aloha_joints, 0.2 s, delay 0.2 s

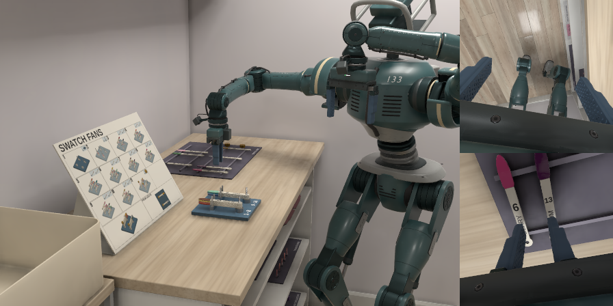R joints 37 87 -45 107 85 -83 82, 368 -457 851, 0 0 -100, -89 -46 0, 30. L joints 124 29 -101 88 -61 98 -122, 459 122 1107, 0 0 -100, 0 -100 0, 110. Torso joints 338. Base. Camera 1706 894 1399, -69 -67 -26, -70 72 0
[2.158, 0.509, -1.756, 1.529, -1.067, 1.703, -2.136, 1.00, 0.644, 1.515, -0.785, 1.868, 1.487, -1.447, 1.431, 0.27, 0.338, 0.000, 0.000, 0.000]

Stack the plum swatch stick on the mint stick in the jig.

[2.158, 0.509, -1.756, 1.529, -1.067, 1.703, -2.136, 1.00, 0.612, 1.595, -0.806, 1.872, 1.534, -1.379, 1.380, 0.27, 0.338, 0.000, 0.000, 0.000]
